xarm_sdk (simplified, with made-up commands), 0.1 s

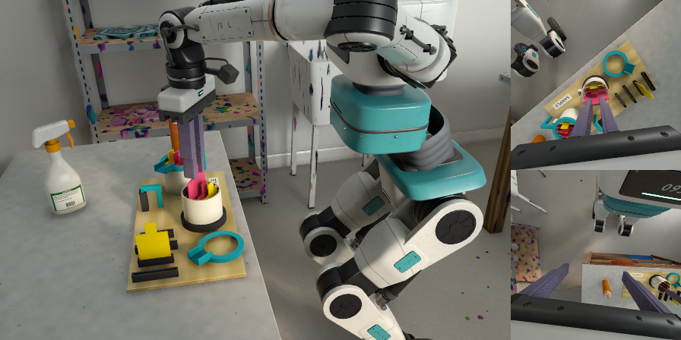R 348 -132 1048, 0 0 -100, 0 100 0, 128. L 481 267 844, 3 -2 -100, 42 91 0, 18. Base. Camera 420 1037 1239, -6 -88 -47, -99 9 -4
right.set_servo_cartesian([348.3, -131.5, 1048.2, 179.9, 0.0, -180.0])
right.set_gripper_position(850)
left.set_servo_cartesian([481.0, 267.2, 844.4, -179.8, 2.2, 155.1])
left.set_gripper_position(118)
base.move(0.0, 0.0, 0.0)

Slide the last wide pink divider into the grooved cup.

right.set_servo_cartesian([348.4, -131.5, 1048.1, 179.9, 0.0, -180.0])
left.set_servo_cartesian([481.0, 267.2, 819.4, -179.8, 2.3, 155.1])
left.set_gripper_position(92)
base.move(-0.2, 0.0, 0.0)
